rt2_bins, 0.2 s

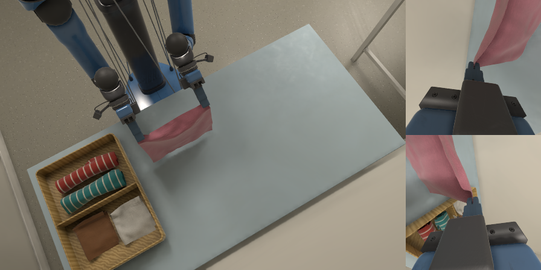R 516 -178 303, 81 0 -59, 59 0 81, 2. L 519 80 305, 81 0 -59, -59 0 -81, 2. Base. Camera 932 -107 1318, -29 12 -95, 49 87 -4

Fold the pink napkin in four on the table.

0 128 128 128 128 128 128 255 128 128 128 128 128 128 252 128 128 128
